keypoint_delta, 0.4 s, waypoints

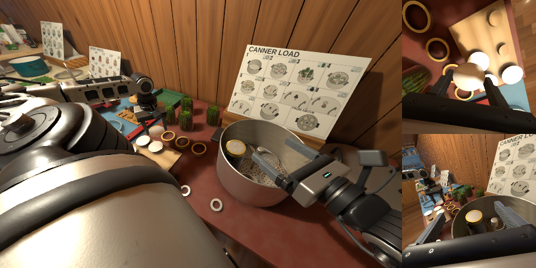R 186 266 212, -43 17 89, 90 0 43, 105. L -197 404 436, 0 100 0, -93 0 -38, 66. Base. Head 49 45. Camera 521, 0 70 71, 100 0 0

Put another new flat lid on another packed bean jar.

R500501500 L583439619526500473474500529 B500500500
